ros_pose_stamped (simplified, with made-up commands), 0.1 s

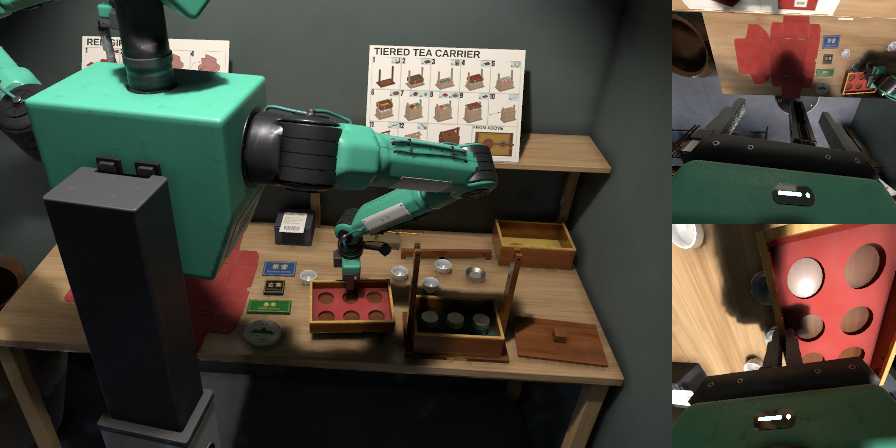R 463 -255 863, 13 3 -99, -96 -25 -13, 7. L 423 252 1457, 0 0 -100, 0 -100 0, 110. Base. Camera -752 -481 1868, 82 18 -55, 22 -98 1
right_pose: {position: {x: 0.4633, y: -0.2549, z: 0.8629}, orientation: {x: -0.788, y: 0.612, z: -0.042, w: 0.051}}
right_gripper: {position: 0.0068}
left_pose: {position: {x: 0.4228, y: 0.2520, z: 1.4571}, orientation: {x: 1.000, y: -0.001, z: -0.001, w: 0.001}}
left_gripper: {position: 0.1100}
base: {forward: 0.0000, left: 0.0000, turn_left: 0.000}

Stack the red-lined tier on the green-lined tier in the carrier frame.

right_pose: {position: {x: 0.4624, y: -0.2553, z: 0.8698}, orientation: {x: -0.789, y: 0.613, z: -0.023, w: 0.024}}
right_gripper: {position: 0.0000}
left_pose: {position: {x: 0.4230, y: 0.2522, z: 1.4570}, orientation: {x: 1.000, y: -0.001, z: -0.001, w: 0.002}}
